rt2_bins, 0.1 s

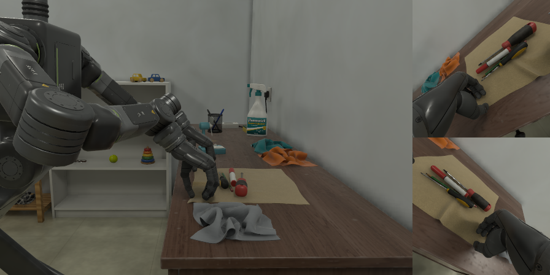R 452 -161 815, 2 0 -100, 100 -1 2, 17, tips 15 27 124, 21 59 126, 4 60 125, -13 62 121, -28 62 109. L 461 71 815, 2 0 -100, -100 1 -2, 18, tips 14 -29 124, 21 -61 125, 4 -61 125, -12 -60 122, -28 -62 109. Base. Camera 429 -964 1108, 5 98 -18, 100 -4 1

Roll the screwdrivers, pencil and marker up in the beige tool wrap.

0 129 128 129 128 128 128 236 128 128 128 128 127 128 128 127 128 128 127 128 128 127 128 129 128 128 128 128 128 233 128 128 128 128 129 128 128 129 128 128 129 128 128 129 128 128 128 128
